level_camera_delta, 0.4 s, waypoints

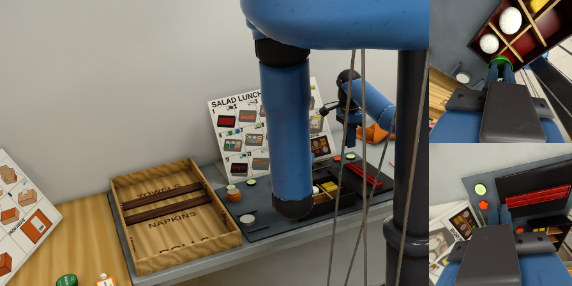R 363 811 1585, 0 100 0, 31 0 -95, 7. L 151 823 1339, -1 100 1, 82 1 -58, 16. Base. Camera 1762, -5 43 90, 99 12 0

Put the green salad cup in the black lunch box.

R500500500500500500501 L512501487499512499502 B500500500
